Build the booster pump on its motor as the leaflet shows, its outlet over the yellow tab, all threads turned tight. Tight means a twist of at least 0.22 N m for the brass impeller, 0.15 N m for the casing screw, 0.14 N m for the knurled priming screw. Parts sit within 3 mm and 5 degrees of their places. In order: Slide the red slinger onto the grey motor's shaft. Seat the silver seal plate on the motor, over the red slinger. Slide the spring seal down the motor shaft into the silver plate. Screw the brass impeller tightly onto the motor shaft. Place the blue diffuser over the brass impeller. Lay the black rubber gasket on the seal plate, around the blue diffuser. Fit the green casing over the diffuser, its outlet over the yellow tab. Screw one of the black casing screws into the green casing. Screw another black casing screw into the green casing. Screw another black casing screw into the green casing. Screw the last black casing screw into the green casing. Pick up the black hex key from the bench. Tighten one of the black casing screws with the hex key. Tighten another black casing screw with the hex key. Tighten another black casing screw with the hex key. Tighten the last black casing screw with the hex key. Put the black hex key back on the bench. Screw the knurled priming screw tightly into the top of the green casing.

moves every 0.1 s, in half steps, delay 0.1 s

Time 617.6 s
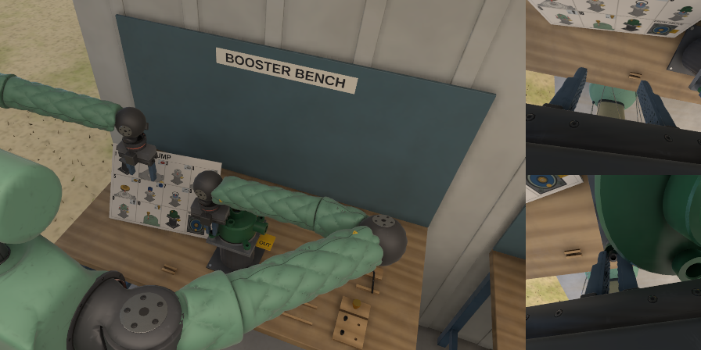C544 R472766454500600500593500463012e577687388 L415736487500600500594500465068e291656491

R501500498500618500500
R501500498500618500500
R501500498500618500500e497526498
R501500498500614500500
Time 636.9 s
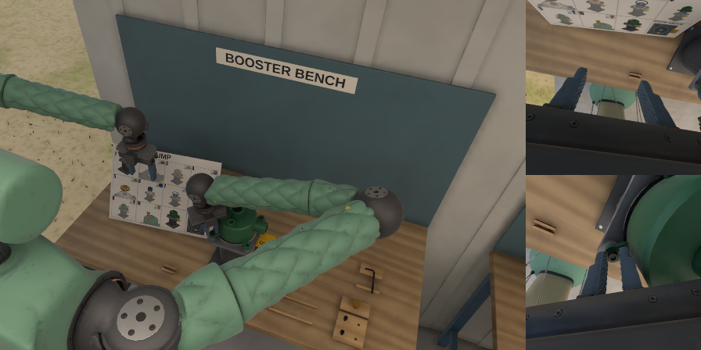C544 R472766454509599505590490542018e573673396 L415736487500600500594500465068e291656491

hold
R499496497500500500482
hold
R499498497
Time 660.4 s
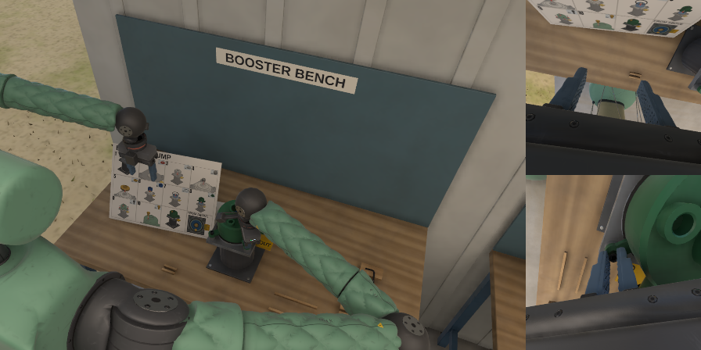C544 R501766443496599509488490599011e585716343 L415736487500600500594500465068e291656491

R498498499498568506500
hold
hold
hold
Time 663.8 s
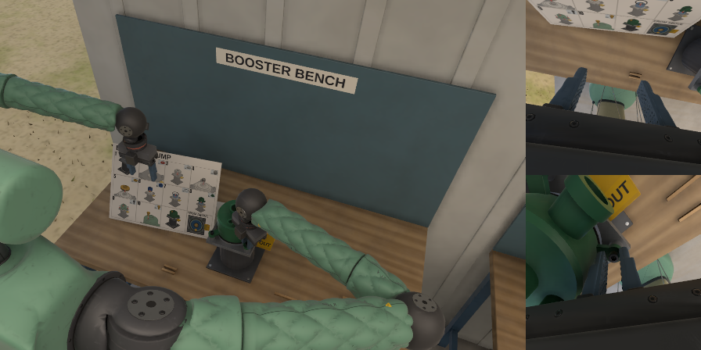C544 R501767443496599510573510432017e589700347 L415736487500600500594500465068e291656491

R497498498504390491500
R498498499505388489500
R498496499504412491500e501488513
R498496499501456496500
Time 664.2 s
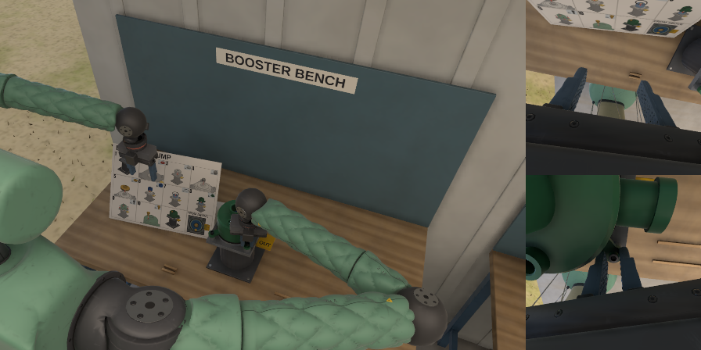C544 R501767443496599510600503505017e589697347 L415736487500600500594500465068e291656491

hold
hold
R497498498500500500483
hold
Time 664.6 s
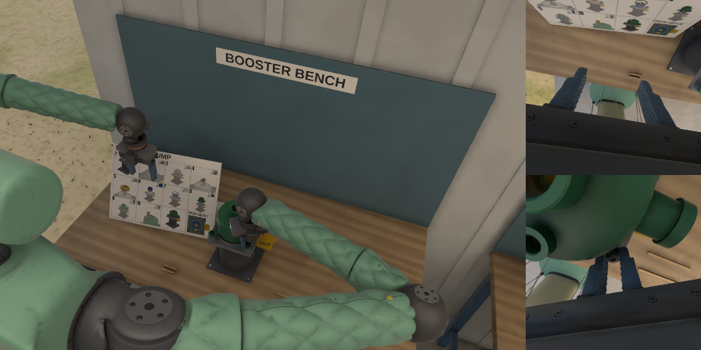C544 R501766443496599509597502524017e590695348 L415736487500600500594500465068e291656491

hold
hold
hold
hold
R498496499499524502500
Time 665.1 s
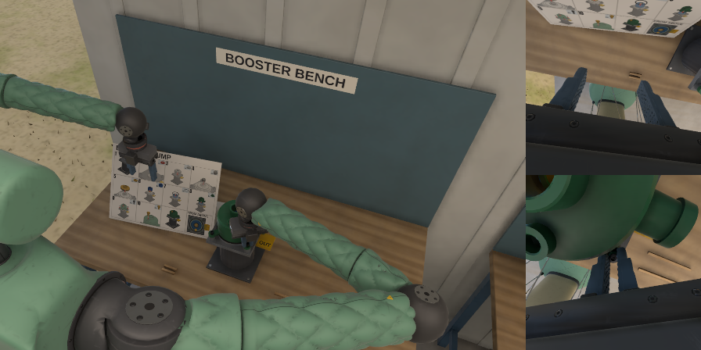C544 R501767443496599509597502525012e590695348 L415736487500600500594500465068e291656491

R498496499498568506500
R498496499496598509500
R498496499498608511500
R497496498498610511500e497512505
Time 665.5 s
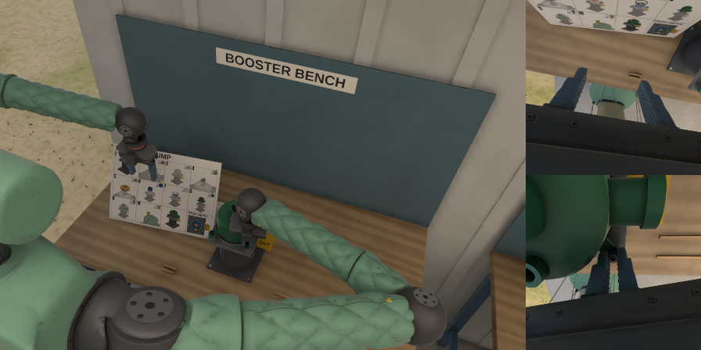C544 R501767443496600509596506474012e589698347 L415736487500600500594500465068e291656491

R497498498497610512500
R497498498497610512500
R497498498497612512500
R496498499497610512500
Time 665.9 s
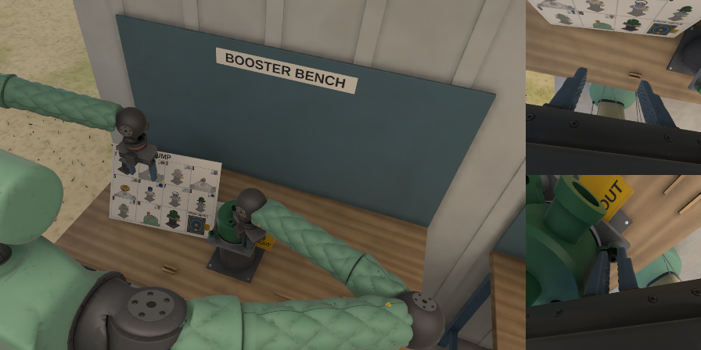C544 R501767443497599509549510413012e589700347 L415736487500600500594500465068e291656491

R496498499497612512500e495518504
R496498499498610511500
R496498499498612511500
R496498499495610511500
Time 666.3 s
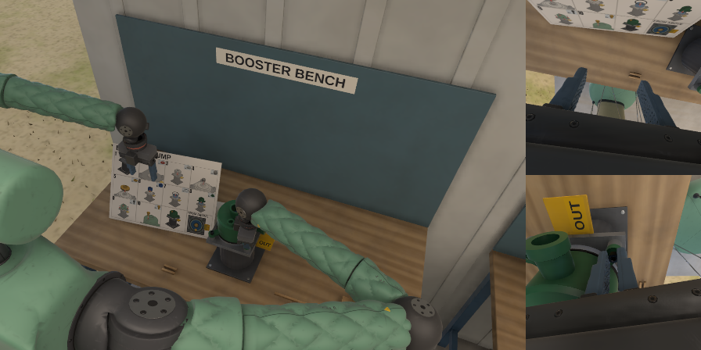C544 R501767443497599510470508405012e588704345 L415736487500600500593500465068e291656491

R496498499497610512500e494518505
R497498501497610512500
R497498501498612511500
R497498501495612511500
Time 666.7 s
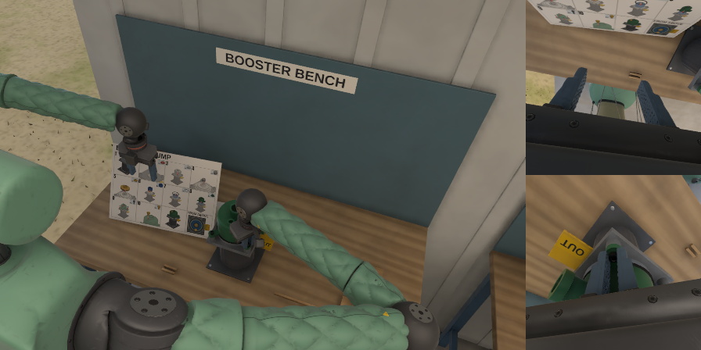C544 R501767443496599509411501455012e588707344 L415736487500600500594500465068e291657491

R497498501496612509500e494520505
R497498501498612511500
R497498501498610511500
R497498501497610512500
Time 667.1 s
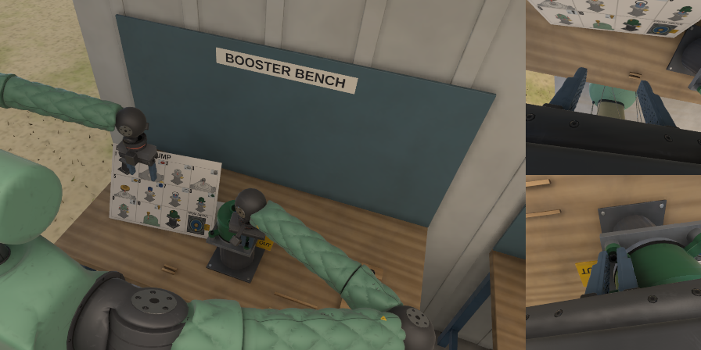C544 R501767443497599510406494534012e587711344 L415736487500600500594500465068e291656491

R497498501497610512500e492522504
R497498501498610511500
R497498501496610509500
R497498501497608512500e491524503
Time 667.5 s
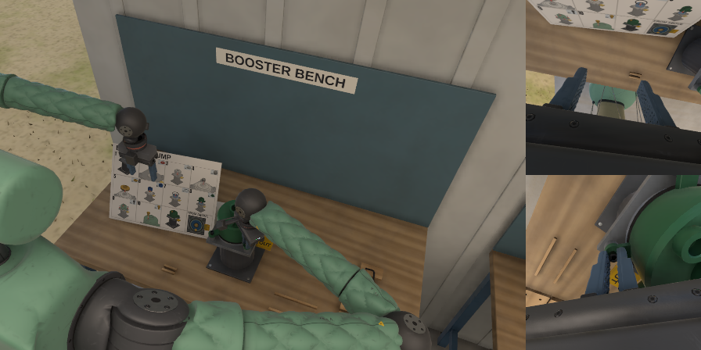C544 R501767443497599509460490591012e585715343 L415736487500600500594500465068e291656491

R497498501497610512500
R498498499499588509500
R498498499499546504500
hold
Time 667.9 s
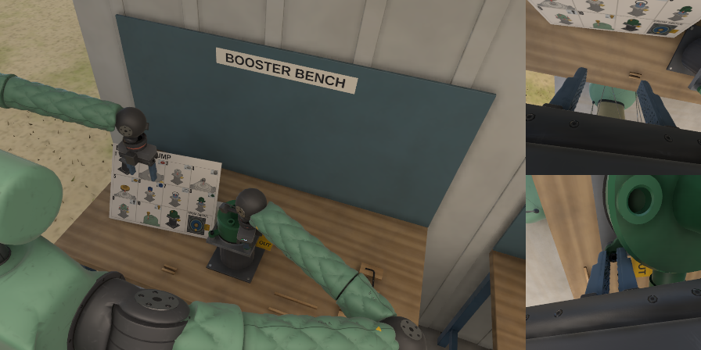C544 R501767443496599510526492596011e584719342 L415736487500600500594500465068e291656491

hold
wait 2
R498498499501500498510
R498498499501500498506
hold
